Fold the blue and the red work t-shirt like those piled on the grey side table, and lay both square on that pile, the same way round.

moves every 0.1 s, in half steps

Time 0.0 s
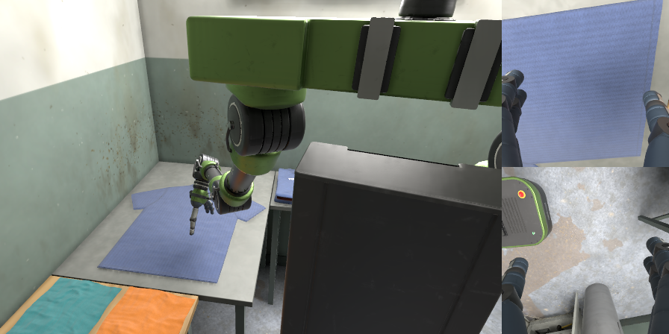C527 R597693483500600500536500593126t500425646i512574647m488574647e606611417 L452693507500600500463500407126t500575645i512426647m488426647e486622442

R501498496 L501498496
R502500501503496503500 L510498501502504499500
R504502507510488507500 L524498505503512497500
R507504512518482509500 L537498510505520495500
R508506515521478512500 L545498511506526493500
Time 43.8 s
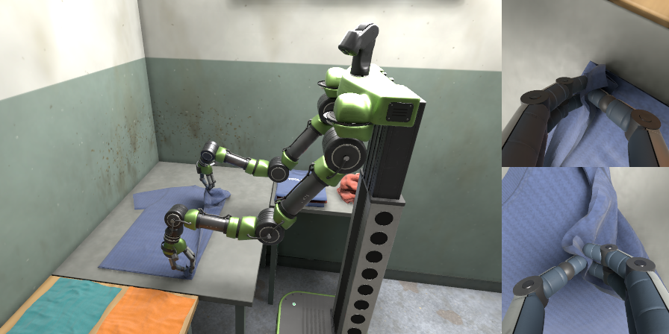C527 R447711601514599498574488434000t500494644i512506645m488508646e536670579 L441728475542591494411540478000t500510645i512496647m488492647e520671470

R461534506500500494500
R465534505499500496500
R467534505499500496500
R470536504499500496500
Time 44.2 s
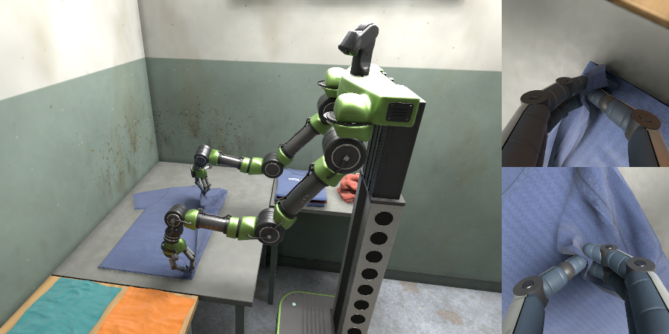C527 R440717602518598497574485434000t500494644i512506645m488508646e530665580 L441728475542591494411540478000t500510645i512496647m488492647e520671470

R474534505500500494500
R476534504500500494500
R479532502499500496500
R482530503499500496500
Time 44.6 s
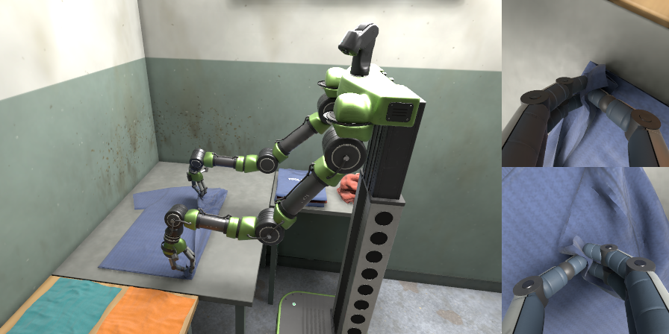C527 R436723603521598497573482434000t500494644i512506645m488508646e523659581 L441728475542591494411540478000t500510645i512496647m488492647e520671470

R485526502
R489524503499500496500
R493516502
hold
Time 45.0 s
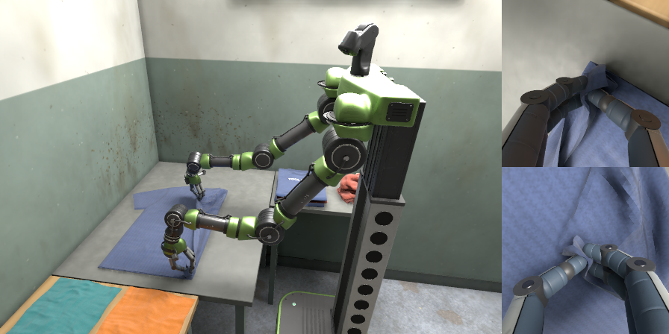C527 R434727603524597496573480434000t500494644i512506645m488508646e518654582 L441728475542591494411540478000t500510645i512496647m488492647e520671470

hold
hold
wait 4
R502498499499500502500t500523486i500482491m500481490 L502498499498500506500t500474484i500521487m500521488
R502498501500500506500t500506495i500498497m500496496 L502498499499500510500t500490494i500504495m500505495
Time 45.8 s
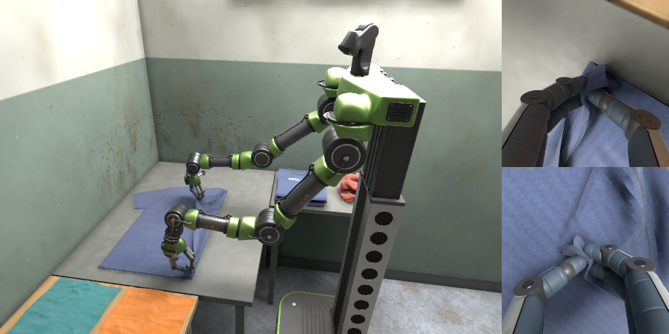C527 R433727604524597496573480434000t500494644i512506645m488508646e518653582 L441728475541591494411539478000t500510645i512496647m488492647e520672470

R500498500502500509500t500485501i500515501m500513500 L502498501500500515500t500511500i500484499m500487499
R500498500502500509500t500477502i500522501m500519501 L502496501502500515500t500519501i500477500m500480500
R500498500502500509500t500475503i500523502m500521502 L500496500503500518500t500523502i500476500m500478501
R498498501502500509500t500486501i500513501m500512501 L498498499503498518500t500513501i500486500m500487501
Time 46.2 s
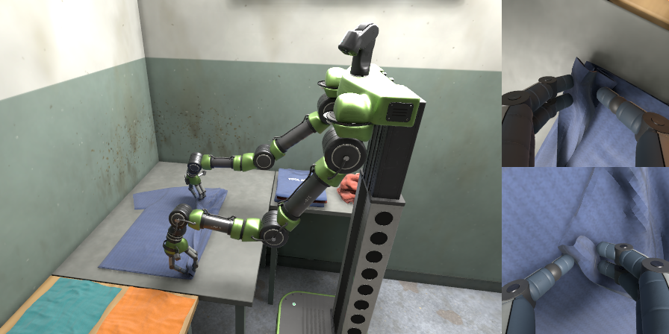C527 R433727604520598497574483434032t500475645i512524646m488524646e520656582 L441728475534594494408532478032t500525645i512476646m488476646e524674470

R496498501501500511500t500496500i500504500m500505500 L496498501503498518500t500504500i500495500m500496500
R496498501501500511500 L494498500501498517500
R493498502501500511500m500499500 L493498502501500517500
R493498502501500511500 L493498502501500517500t500494499i500504500m500504500
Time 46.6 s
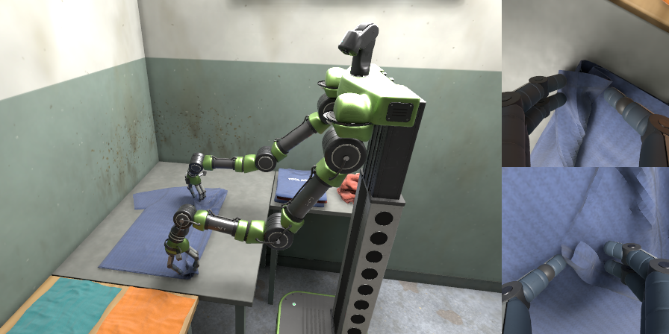C527 R432727604514599498574488434041t500470645i512528647m488529646e522658581 L440728475525597496405524478041t500530645i512471646m488472646e528676469

R491498502502500509500 L493498502502500515500t500490498i500508499m500508499
R491498502502500509500 L491498502502498515500t500501500i500500501m500500501
R489498501502500509500 L489498501502498515500t500504501i500498500m500497500
R489498503501500511500 L487500501502500515500
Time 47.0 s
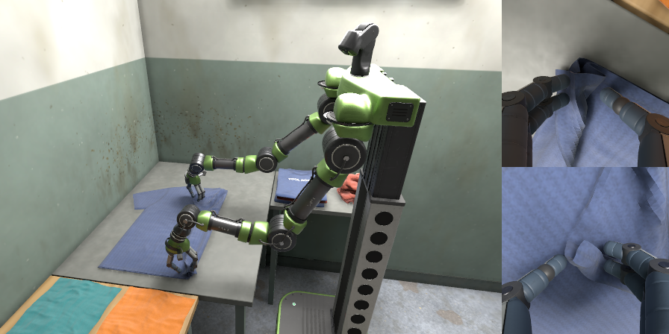C527 R430727604509600499575492434041t500470645i512528647m488528647e523659581 L438728476517598497404516477035t500527645i512474647m488474647e531678469

R487498503501500511500 L487500503503500513500i500498500m500498500
R484498504501500511500 L484498504503500513500
R480496505501500511500 L480498505503500513500
R477496506501500511500 L476498504503500513500
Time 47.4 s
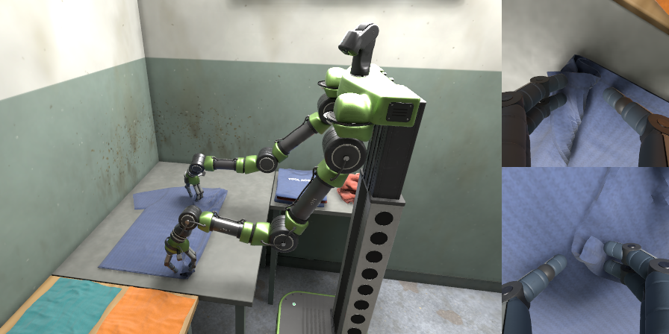C527 R427727605504600499575497434041t500470645i512528647m488528647e523659581 L435728476510599498403510478039t500529645i512472647m488472647e532678469

R475498508501500511500 L472498504503500513500
R473498507501500511500 L470498504503500513500
R471498506501500511500 L470498504501500511500
R471498506502500509500 L467498505501500511500
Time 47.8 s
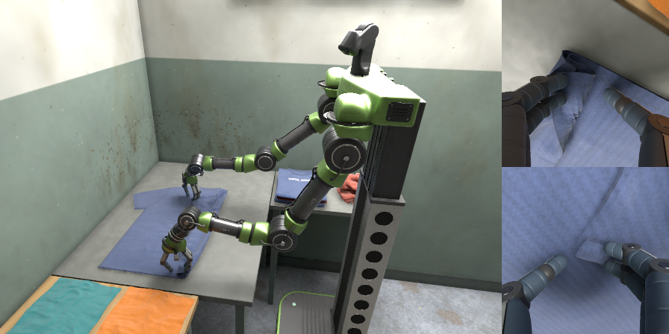C527 R422727606499600500575501434041t500470645i512528647m488528647e521657582 L430728477504600500403503478039t500529645i512472647m488472647e531678469

R471496506502500509500 L467498505
R474498505 L465498505500500506500
R476494506 L465496507
R476490504 L462490508499496502500
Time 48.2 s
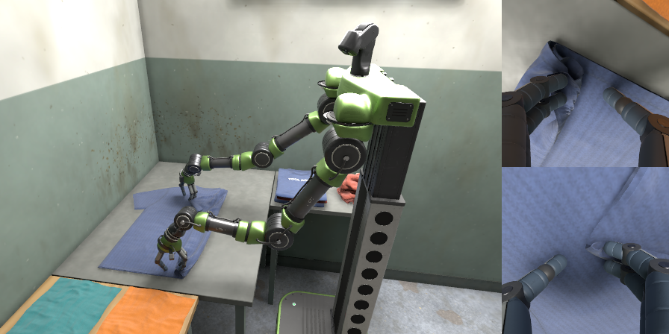C527 R418727607495600501575504434041t500470645i512528647m488528647e517653583 L425728478500600500403500478039t500529645i512472647m488472647e528676469

R476480504 L462484510500492500500
R478472504 L459476511500490500500
R482464503 L463470512500486500500
R487458503 L470464510499486502500
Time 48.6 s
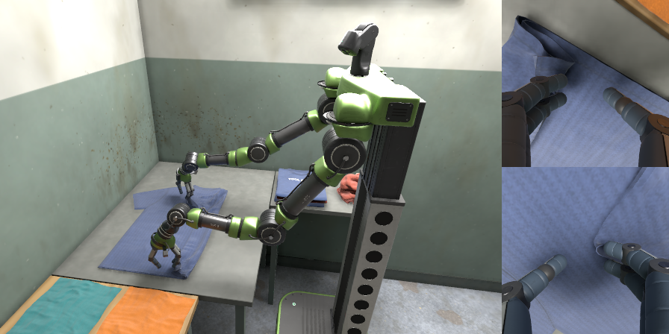C527 R413724608495600501575504434041t500470645i512528647m488528647e513647583 L418725480501600500404500473039t500529645i512472647m488472647e521672471

R496456501 L481460507499486502500
R500454500 L491458504499486502500
R506454500 L498454501502486501500
R511452499500502500500 L502454501500488500500
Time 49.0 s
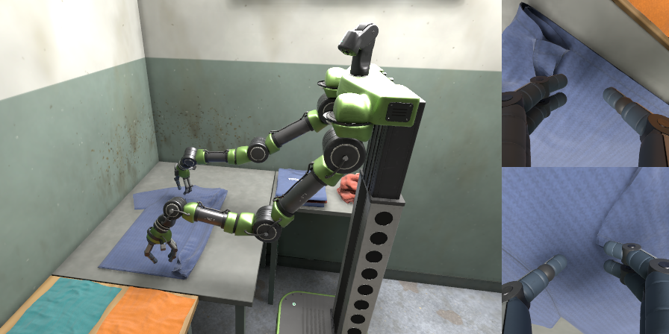C527 R412718608495600501575505434041t500470645i512528647m488528647e513648583 L416719481500600500406500466039t500529645i512472647m488472647e518670472

R515450498501502498500 L504450499500488500500
R518448497 L504448499500488500500
R520446495499502496500 L504444499500488500500
R524446496 L504442499500488500500
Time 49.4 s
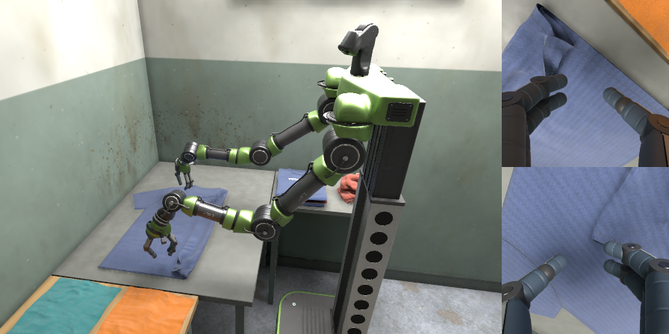C527 R414710608496600501574504433041t500470645i512528647m488528647e516651583 L416712481500600500408500460039t500529645i512472647m488472647e517669473

R526442497499504496500 L506440500500488500500
R528442496 L506440500500488500500
R531442494499504496500 L508438500500488500500
R533442495499504496500 L511438499500490500500
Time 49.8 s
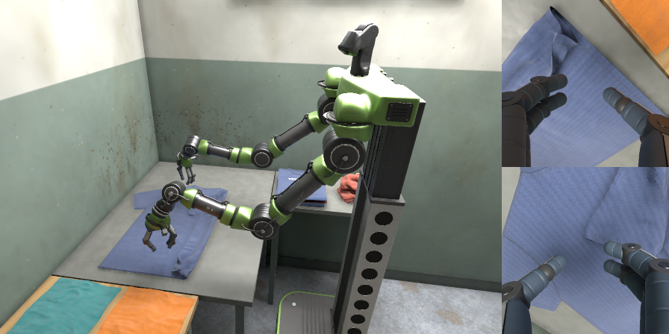C527 R418702607497600501573502432041t500470645i512528647m488528647e518654582 L416702481500600500411500454039t500529645i512472647m488472647e515668473

R533442495499504496500 L511438499500490500500
R533446495499504496500 L511442497500490500500
R526462495 L509456498
hold
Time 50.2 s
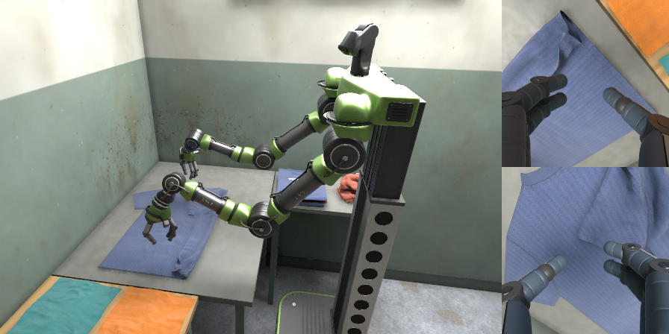C527 R423693606499600500572501430041t500470645i512528647m488528647e520656582 L418694480499600500414499449039t500529645i512472647m488472647e514667474

R509490498
hold
hold
hold
B502500500
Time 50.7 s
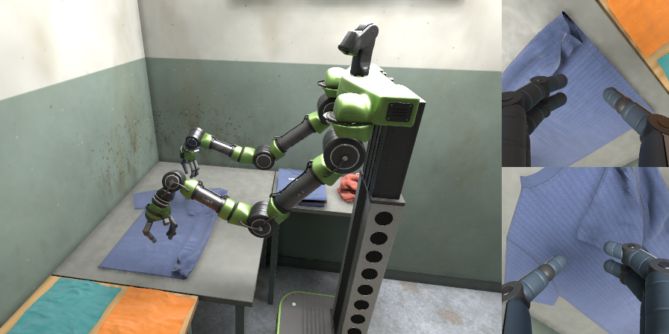C527 R423692606500600500572500430041t500470645i512528647m488528647e520656582 L418692480500600500414500449039t500529645i512472647m488472647e514666474

B507500500
B515500500
B523499500
B531499500
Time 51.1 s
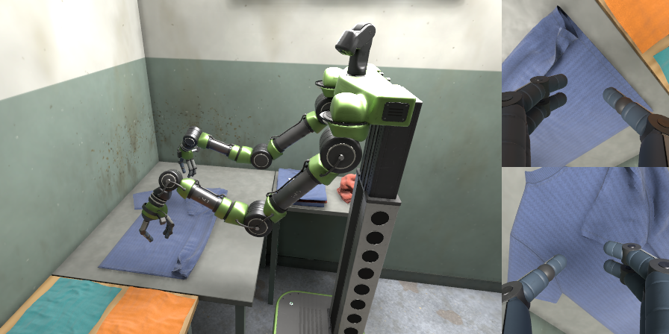C527 R419692607500600500572500430041t500470645i512528647m488528647e514656583 L413692481499600500414499449039t500529645i512472647m488472647e508666475

B538498500
B543498500
B546498501
B549499501
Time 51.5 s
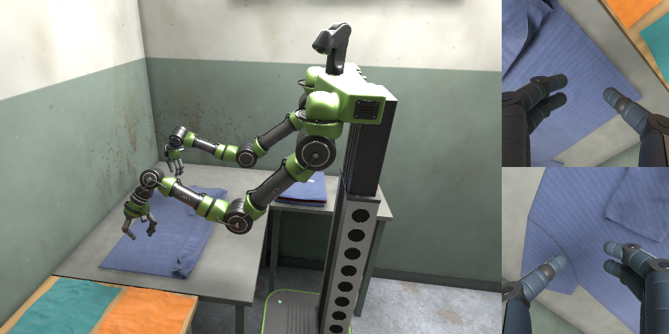C527 R400693611500600500572500430041t500470645i512528647m488528647e497656586 L395693485500600500414500449039t500529645i512472647m488472647e491666479

B551499500
B551498500
B550498500
B548498500
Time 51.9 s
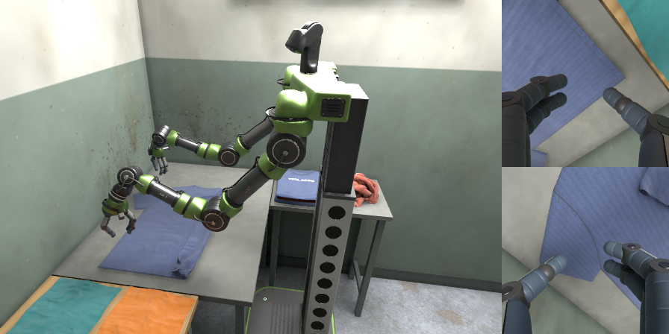C527 R379693614500600500572500430041t500470645i512528647m488528647e476656590 L374693489500600500414500449039t500529645i512472647m488472647e470666483

B545499500
B540499500
B533499500
B526499500
